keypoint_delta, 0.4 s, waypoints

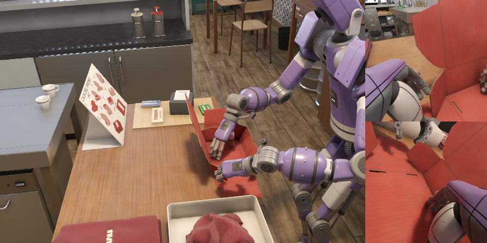R 132 928 1269, -3 100 -1, -65 -3 -76, 96, tips 15 -12 123, 22 106 124, 5 100 126, -13 109 121. L 128 880 1059, -5 85 52, 100 8 -3, 42, tips 16 -18 125, 23 -75 125, 4 -75 125, -12 -76 122. Base. Camera 1764, -3 52 86, 100 6 0

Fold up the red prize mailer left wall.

R497511497509495506509506506t500501500i500500500m501516499r500498500 L602504472425513480441482473t500500500i499501500r500500500 B500500500
